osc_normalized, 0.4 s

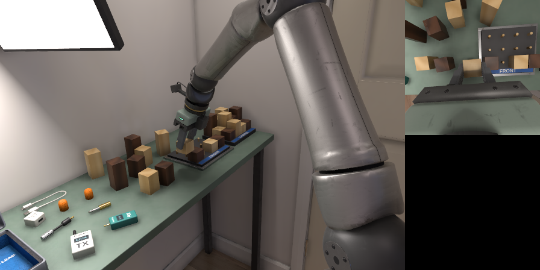R 584 -253 99, 37 2 -93, 4 -100 0, 39. Base. Camera 19 384 462, 57 -73 -37, -80 -60 -5

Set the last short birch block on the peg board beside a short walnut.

[0.253, -0.303, -0.045, 0.008, -0.002, -0.026, 0.47, 0.000, 0.000, 0.000]
